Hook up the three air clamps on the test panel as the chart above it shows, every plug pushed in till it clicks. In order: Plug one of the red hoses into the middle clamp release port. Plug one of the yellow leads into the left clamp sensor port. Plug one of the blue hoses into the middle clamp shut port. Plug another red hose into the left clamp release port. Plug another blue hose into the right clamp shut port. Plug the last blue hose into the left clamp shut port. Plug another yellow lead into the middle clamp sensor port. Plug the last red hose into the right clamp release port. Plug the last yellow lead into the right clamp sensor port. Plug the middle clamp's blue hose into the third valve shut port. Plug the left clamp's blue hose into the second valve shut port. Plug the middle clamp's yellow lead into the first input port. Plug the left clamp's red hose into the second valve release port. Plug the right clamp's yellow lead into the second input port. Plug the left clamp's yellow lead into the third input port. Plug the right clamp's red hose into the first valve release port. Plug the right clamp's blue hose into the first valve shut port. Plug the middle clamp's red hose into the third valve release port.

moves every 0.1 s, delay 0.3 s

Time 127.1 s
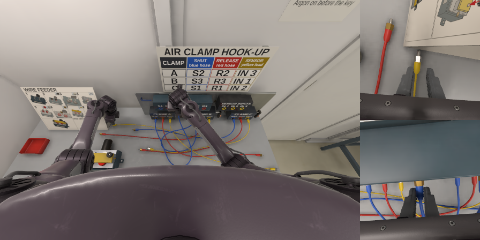C560 R499653349500596529600500500012e554618262 L385684350469595497491500600022e412608266 E500560

L498516495
L499517497501501500500
L501513498
L501507498
hold
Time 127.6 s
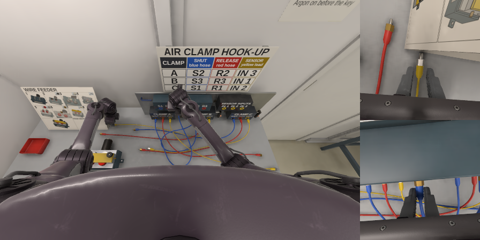C560 R499653350500596529600500500012e554618263 L384689349470595497492500600022e412608267 E500560

hold
hold
R501499498500500500510 L501500498500500500478
hold
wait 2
R501499499
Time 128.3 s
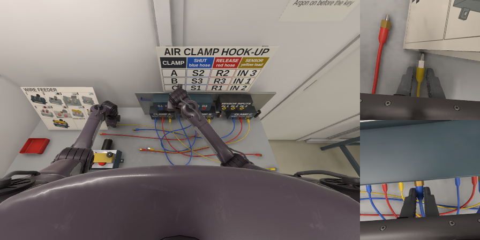C560 R499653350500596529600500500012e554618263 L383693348470595498493500600022e412607267 E500560

hold
hold
hold
R501496498501500501500 L503496499
R502492497503500502500 L506492499500501500500
R508488494506500502500 L510484499500502500500
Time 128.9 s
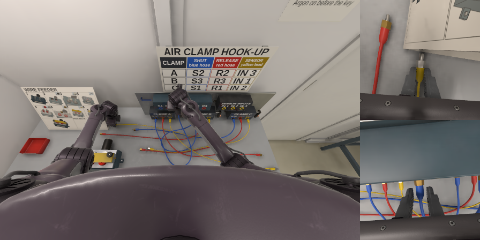C560 R499653350500596529600500500022e553618263 L383693349470595498493500600012e412607268 E500560

R516485491508499502500 L515477498500503500500e500502495
R526486488511498502500 L520470497500506501500
R535488486513497502500 L524466496500509501500
R542491484513496501500 L529463494500511501500
R546492483513495501500 L532461491500514501500
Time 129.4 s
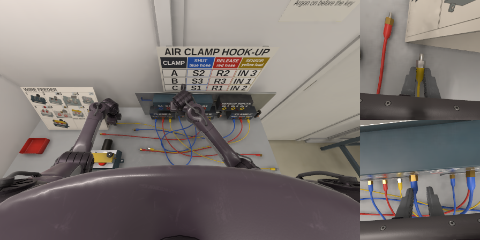C560 R504647347497592538600503501022e560620259 L388686348469595499497500600012e412609265 E500560

R547493483512495500500 L534461490500516501500
R547493483511496499500 L535461490499516501500
R547493483510496498500e527487453 L535462490499516501500
R548493484508496498500e515487451 L535462491500516501500
R548493484507496499500e504487453 L536465490500517502500
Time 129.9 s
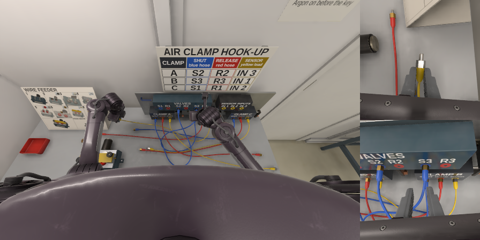C560 R527643339492581559599503510022e583619238 L404665345469595508522499598012e419616256 E500560

R547493483506495499500e501487458 L539469489500517502500e542505497
R547493483504495498500e503486468 L542477488500517501500e533504492
R547493484502496499500e508485478 L546485488500517501500e521503486
R543496485500496500500 L549493488500517501500
R538499485498496500500 L551498487500517500500
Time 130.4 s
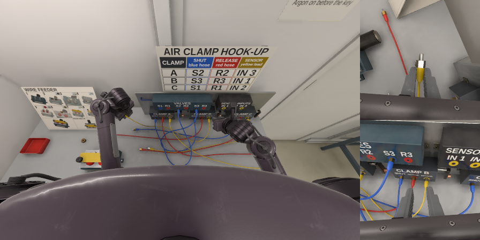C560 R552639330488572568598498519022e590611212 L424647340470594519551499586012e441622253 E500560

R529503489497497500500 L551500486501517500500e501502484
R519506493496498500500 L551501486501517500500e497502486
R510507496496499500500 L551501486501517500500e501501491
R503507498497499500500 L551500487501518500500
L551500487500518500500e499500499
